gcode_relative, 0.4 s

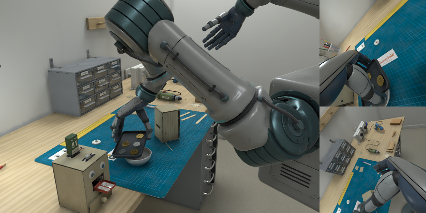R 503 -95 356, 41 76 -51, 57 -65 -50, 93, tips 15 -10 122, 21 103 119, 4 105 123, -13 105 119, -28 101 98. L 509 212 69, -20 4 -98, -75 -65 12, 85, tips 16 2 122, 21 -100 120, 4 -98 123, -13 -94 120, -28 -94 102. Camera -146 610 453, 74 -57 -35, -62 -79 -1

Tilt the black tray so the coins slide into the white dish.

T2 G91 G1 X17.1 Y9.4 Z14.4 A-9.4 B-0.9 C12.7 S70.4
T2 M100 (index) 0.1 1.1 -0.2
